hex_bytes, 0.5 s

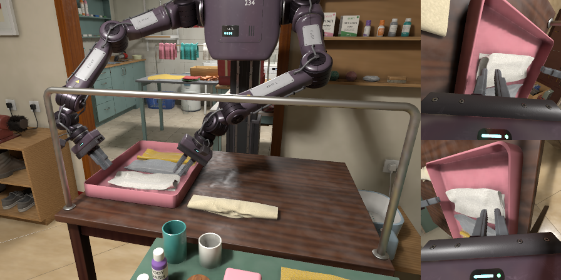R -373 440 926, 62 78 -13, -76 63 18, 13. L -108 439 877, -60 80 1, -80 -60 1, 13. Base. Camera 510, 0 35 94, 100 0 0

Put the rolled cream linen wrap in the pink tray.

7F9748669800800800D827FE8B265880D7EC80DD0D800800800
